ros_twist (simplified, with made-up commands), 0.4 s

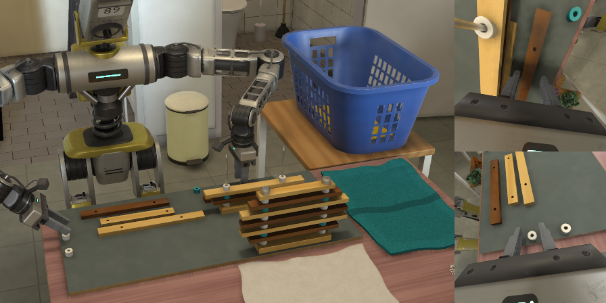R 451 -190 55, 1 72 -70, 100 -1 0, 34. L 375 335 67, 0 -2 -100, -100 -2 0, 42. Base. Camera 1993 -218 1112, -83 26 -49, 30 95 1

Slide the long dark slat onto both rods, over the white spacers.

right_twist: {linear: {x: 0.000, y: 0.000, z: 0.000}, angular: {x: 0.00, y: 0.00, z: 0.00}}
right_gripper: {position: 0.034}
left_twist: {linear: {x: 0.002, y: 0.006, z: -0.028}, angular: {x: 0.01, y: 0.00, z: -0.01}}
left_gripper: {position: 0.042}
cmd_vel: {linear: {x: 0.000, y: 0.000}, angular: {z: 0.000}}
